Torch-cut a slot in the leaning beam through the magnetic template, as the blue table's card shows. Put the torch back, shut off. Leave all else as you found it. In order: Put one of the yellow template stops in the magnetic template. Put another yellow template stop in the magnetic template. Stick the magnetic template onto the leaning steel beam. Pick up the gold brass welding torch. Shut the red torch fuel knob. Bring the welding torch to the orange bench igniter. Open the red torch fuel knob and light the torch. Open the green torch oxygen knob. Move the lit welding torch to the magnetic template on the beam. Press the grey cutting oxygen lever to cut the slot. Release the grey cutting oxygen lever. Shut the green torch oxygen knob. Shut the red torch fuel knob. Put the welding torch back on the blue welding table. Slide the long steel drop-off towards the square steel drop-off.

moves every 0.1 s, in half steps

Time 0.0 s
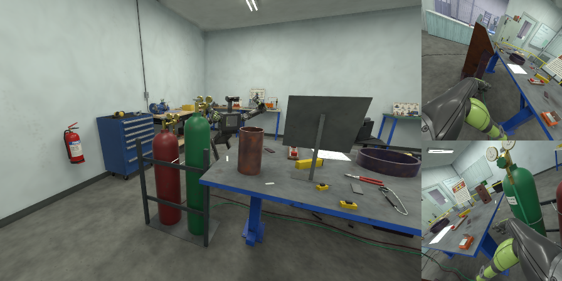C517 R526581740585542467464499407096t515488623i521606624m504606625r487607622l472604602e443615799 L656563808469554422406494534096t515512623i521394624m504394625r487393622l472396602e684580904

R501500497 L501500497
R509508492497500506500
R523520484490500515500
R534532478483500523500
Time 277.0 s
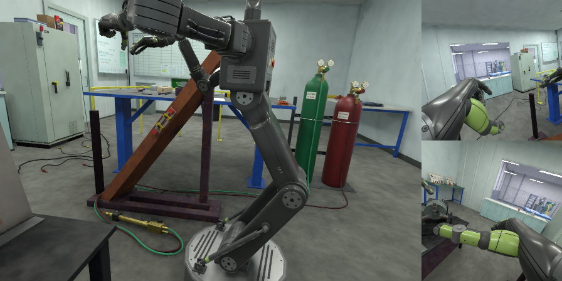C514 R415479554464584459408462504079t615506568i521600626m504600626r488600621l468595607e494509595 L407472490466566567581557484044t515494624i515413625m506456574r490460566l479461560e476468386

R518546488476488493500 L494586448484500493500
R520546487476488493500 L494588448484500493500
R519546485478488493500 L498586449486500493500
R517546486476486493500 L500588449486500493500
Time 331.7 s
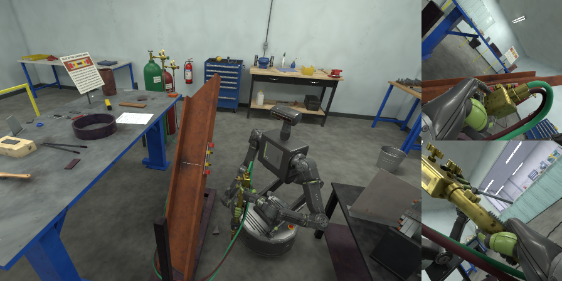C530 R567778498589489456455464418000t566561604i520533582m506529576r492525573l482525574e577771593 L562726504494500600600499506022t504476623i518423626m506455563r490457556l478458551e662751457

R499456503e497458497 L504452505e498460501
R498456501e497458497 L504454505e498460501
R498456501e495458497 L504454505e498460501
R497454503e497458499 L504450505e497458499
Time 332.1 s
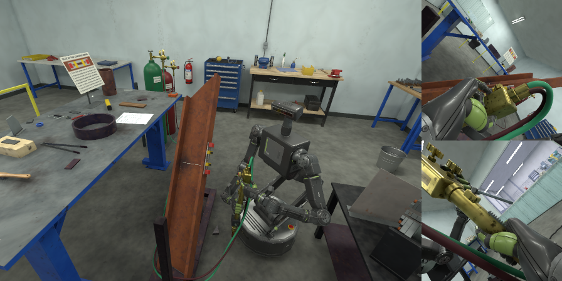C530 R567769498589488456455464418000t566561604i520533582m506529576r492525573l482525574e577762593 L562718504494500600600499506022t504476623i518423626m506455563r490457556l478458551e662742457

R497456503e497458499 L504452505e498458501
R499454503e497458499 L504452505e498460501
R498454501e495456497 L503452503t512467489e498460501
R498456501e495456497 L504454505e498460501
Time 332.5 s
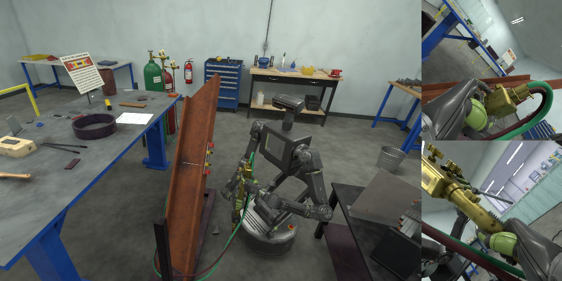C530 R567761498589489455455464418000t566561604i520533582m506529576r492525573l482525574e577753593 L562710504494500600600499506022t504476623i518423626m506455563r490457556l478458551e662733457

R499460503e496456495 L504456505e498460501
R499464503e496456493 L504462505e501462504
R499472503e494464494 L504470505e499470504
R499482503e494480496 L506480504e499486504
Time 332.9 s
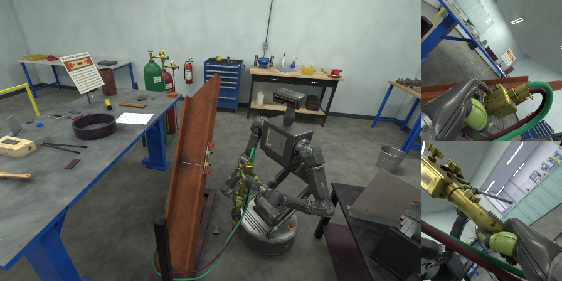C530 R567754498589489456455464418000t566561604i520534582m506529576r492525573l482525574e577744592 L562703503494500600600499506022t504476623i518423626m506455563r490457556l478458551e662725458

hold
L504492505
hold
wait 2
R498490501 L504488505
